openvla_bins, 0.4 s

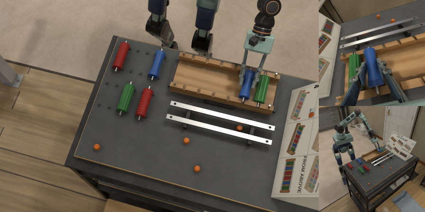R 327 -92 1517, -17 90 40, -96 -25 15, 31. Camera 1485, -6 -37 -93

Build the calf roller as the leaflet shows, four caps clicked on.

128 131 135 128 128 128 34
